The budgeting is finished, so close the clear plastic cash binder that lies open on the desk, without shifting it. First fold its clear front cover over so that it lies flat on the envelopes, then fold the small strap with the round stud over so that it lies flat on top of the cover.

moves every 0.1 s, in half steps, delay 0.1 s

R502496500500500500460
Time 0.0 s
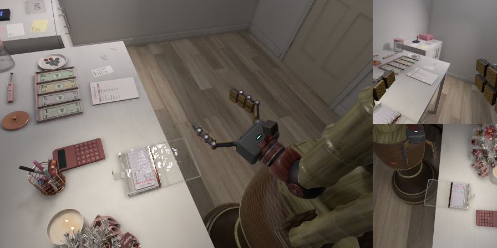C552 R529607350433507574572479567132e581498300

R502494506492506501460
R501492518480512504460
R496488526464520507500
R488484529453526510500
R482476528443530513500
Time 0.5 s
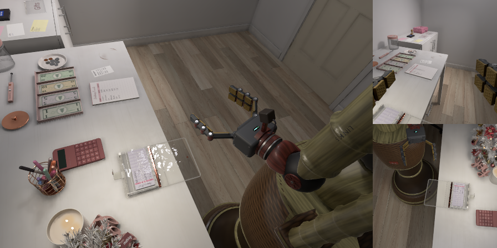C552 R528605354440518578578493562129e587493303

R480470526441530517460
R482462524443530521460
R486458521446530522460
R488452521448530528463
R488448521450532532500
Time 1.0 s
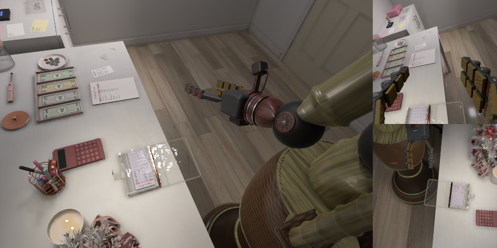C552 R523597361455548575589532533087e611479307

R490446521453532534500
R489442519455532536500
R491444519457530538500
R491446519457532538500
R493450519457532538500
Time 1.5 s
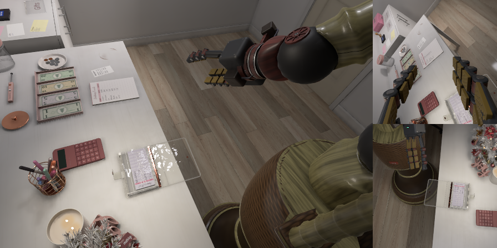C552 R520584367456563564576564489064e628475304

R491452517457532538500
R493460517457532536500
R495468516457530534500
R497478516460528529500
R497488514466524525500
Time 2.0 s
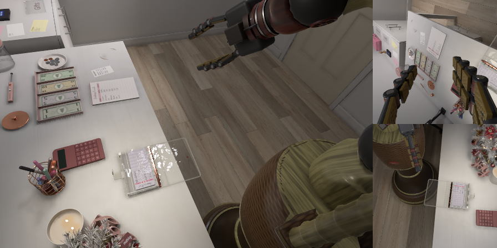C552 R517575371450571549545570445064e632471299

R497492512470520521500
R499498510471518518500
R499500512473516516500
R499506512475516516500
R499508512475516516500e480504506
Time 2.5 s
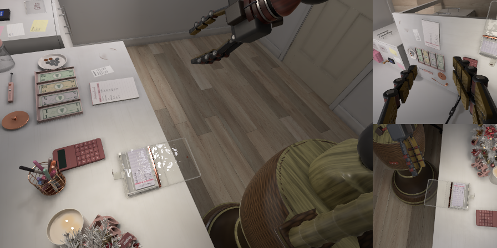C552 R516575375446575539524558422064e628468298

R499514512471518516500
R497518512467518517500
R495524514465520517500
R495540518457522518500
R498554520449526518500
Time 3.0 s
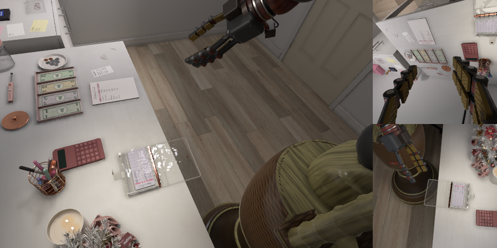C552 R514580378441576527503535406064e621469302

R500566522445528518500
R504576522443528517500
R510588521441526513500
R514598519441524511500
R519612516440524507500
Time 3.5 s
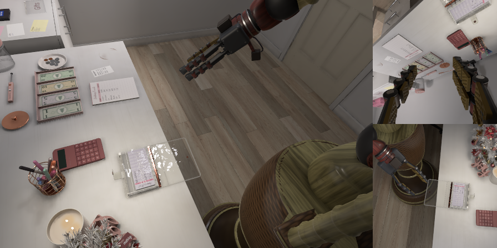C552 R514600384434575503479485404064e605473320

R523620514440522505500
R529626510442520501500
R531628506446520498500
R532630501447518494500
R532628497449516490500
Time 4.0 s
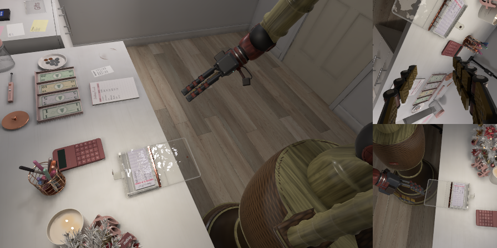C552 R520632388431569477463440429064e590489357

R532630495451512488500
R528630494453512486500
R521628488453510484500
R515622485455508484500
R511602483463504485500
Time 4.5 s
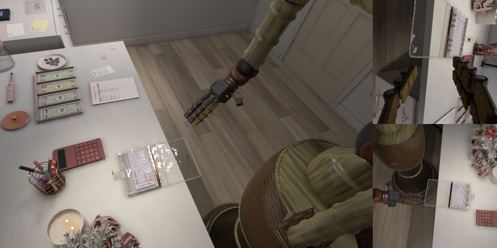C552 R526666387436562454449421466064e583520388

R509578485473504488500
R505540492485502493500
hold
R502496500
hold
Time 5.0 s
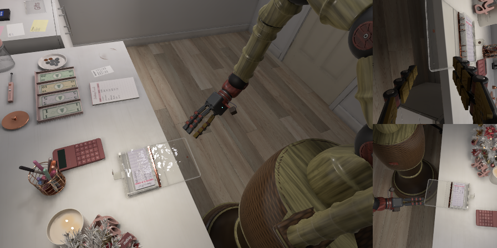C552 R527680385440557444443420481064e579540398

hold
hold
hold
R502494500
hold
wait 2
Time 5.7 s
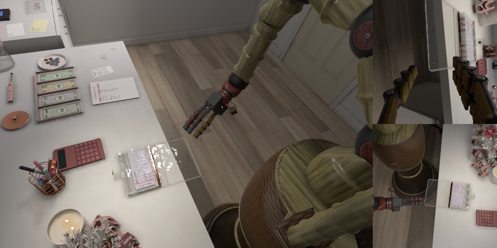C552 R527680385440557445443421480064e579539398

R487510489
R470524476
R459530465
R459524463
R467516467
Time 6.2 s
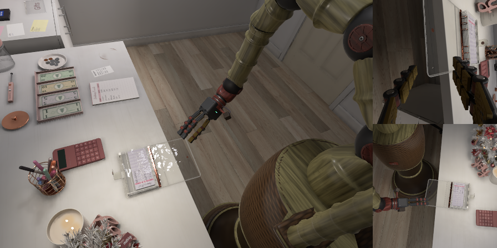C552 R521685380440557444442421480064e574543397

R476508474
R489488487498502500500
R498466498496500498500
R500446506494500495500
R496438506491498491500
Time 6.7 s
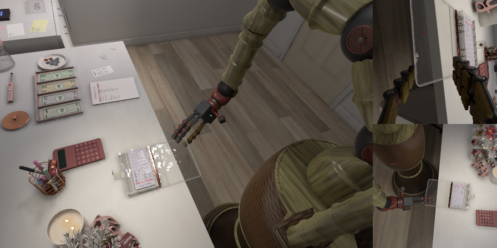C552 R516683376440557444442421482064e569543394

R486434503485500485500
R476432500480502480500
R465434493476506474500
R455438488473510468500
R448448480471514464500
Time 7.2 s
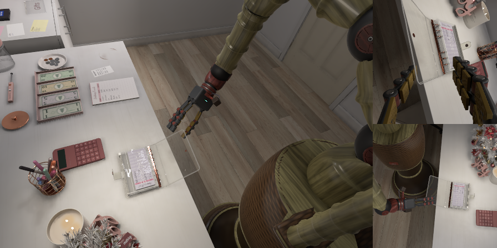C552 R511669376448558437430429493064e566530389

R444456474471518462500
R443466470471520460500
R445474468473522460500
R447482470473522460500
R452488472475522462500
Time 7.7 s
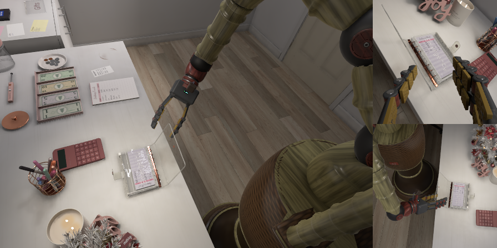C552 R495659369458558430410462522064e556525381

R454494474477524462500
R458500471477526460500
R456502474479526460500
R458506475478528458500
R458510479478528456500
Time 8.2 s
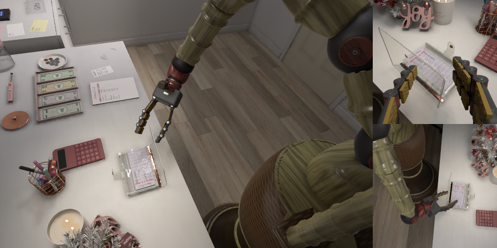C552 R483659362464557426411503545064e547528376

R460514481478528456500
R461520483478528456500
R463524487480530455500
R465526491482528457500
R467526495485524461500
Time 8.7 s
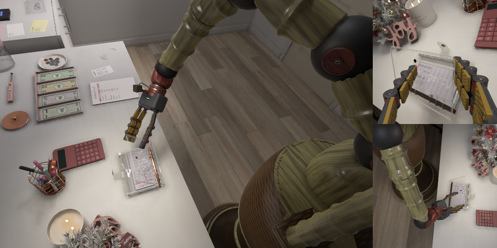C552 R472665358469557424435545561064e539536374

R472524500487520467500
R478522504490516473500
R485512509492512479500
R487504513495508484500
R487498517495506490500
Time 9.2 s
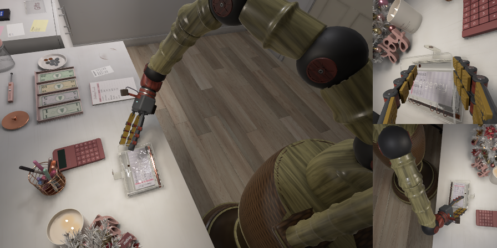C552 R466670359473557423458566563064e533545374

R486498519498504494460
R481490518500500500460
R479486512502496504460
R486488503
hold
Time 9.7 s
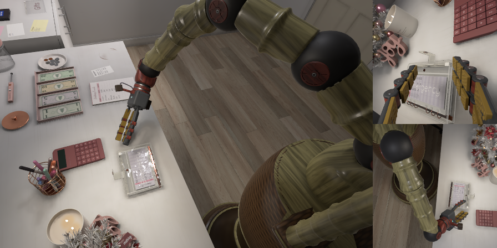C552 R461670363475557422460567562063e532549375

R504496498500500500460
R504494500500500500460
R504494500500500500460
R502496500500500500467
hold
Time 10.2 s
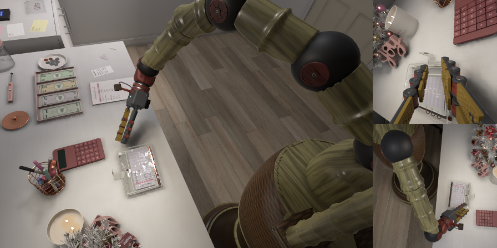C552 R461669363475557422460567562019e532549374

hold
hold
hold
hold
R504496498
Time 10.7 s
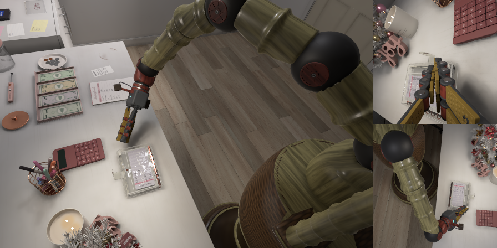C552 R461669363475557422460567562000e532549374

R504494498
hold
hold
hold
R483498487500492506500
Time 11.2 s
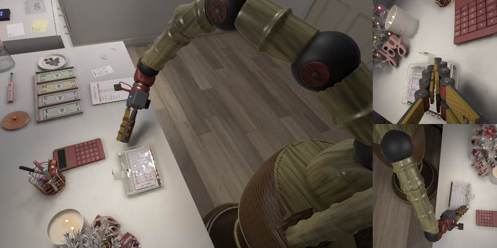C552 R461669363475557422460567562000e532549374

R460500473503484512500
R442502449505480514500
R440502431505480514500
R449506418503480514500
R461512417503482514500
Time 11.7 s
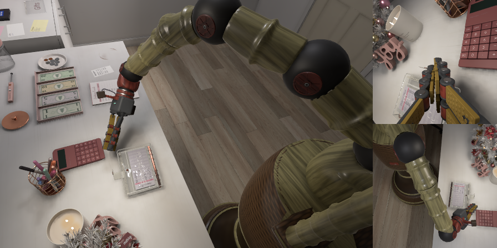C552 R449670352481558420445561557000e525554368

R480520427501490510500
R497526440
R513524457
R522516472
R529502490
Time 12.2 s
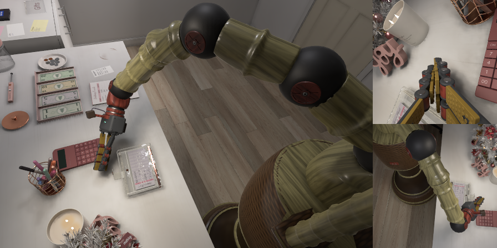C552 R446677336484557419438558553000e519558359

R534492499
R537482507
R537476509
R539478511
R539484509
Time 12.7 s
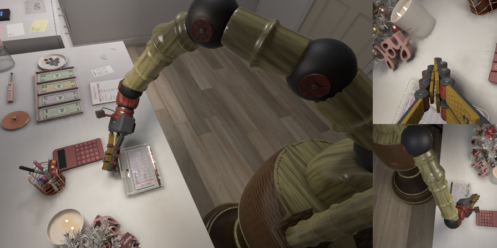C552 R454674337483557420439558554000e522552361

R537494509
R535500509
R531508508
R527514506
R520518502
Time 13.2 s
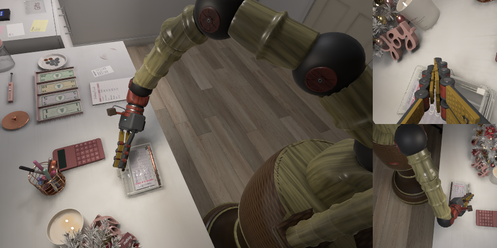C552 R462675340483557420439558554000e525548363

R512516503
R506512500
R504510500
hold
R504510498
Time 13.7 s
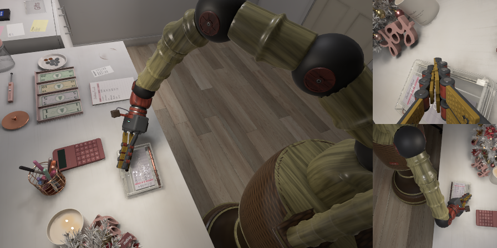C552 R464677340483557419438558553000e525551365

hold
hold
R504484496
R502456496502500500540
R506424505502498504540
R514406519505498508540
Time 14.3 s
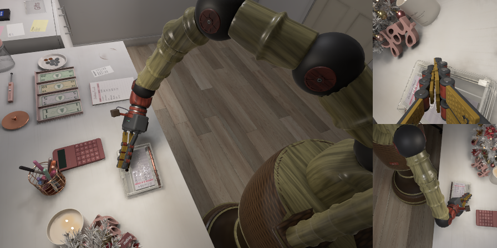C552 R464675340483557419439558554000e526548364

R525402538505500512540
R532406554503500514540
R539416565503498516540
R542426573503496516540
R542438571503498514540
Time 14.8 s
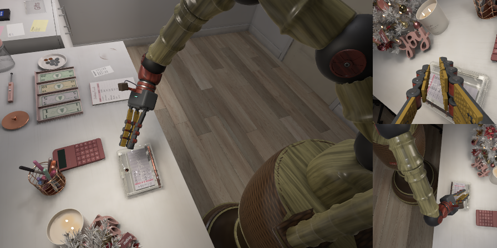C552 R470652351477558422433549556021e537529366

R539448565503498512540
R532462550503498510540
R523474534501498508540
R511486517500498504540
R504494506500500500540
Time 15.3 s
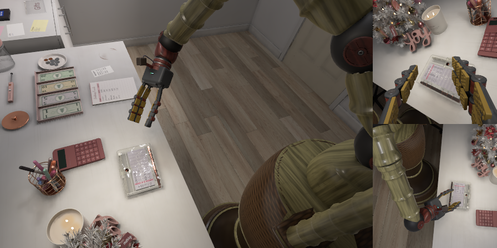C552 R479641365472557423428541556066e547521372

R502496500500500500540
R504496498500500500540
R504496500500500500539
hold
hold
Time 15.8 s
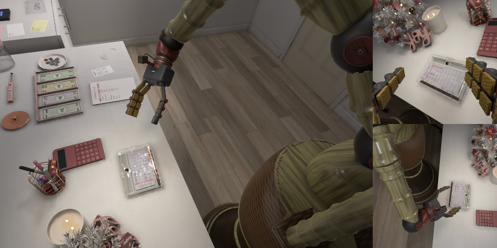C552 R479641366472557423428541556110e548521372

hold
hold
hold
hold
hold
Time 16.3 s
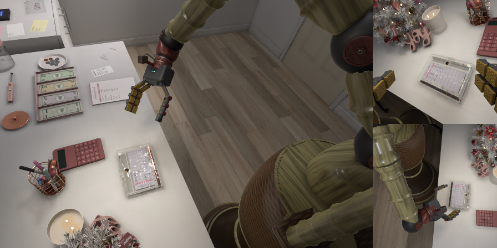C552 R479641366472557423428541556132e548521372

hold
hold
hold
hold
hold
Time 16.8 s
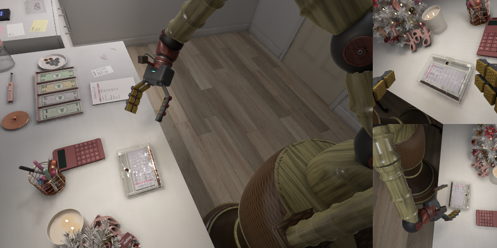C552 R479641366472557423428541556132e548521372

done
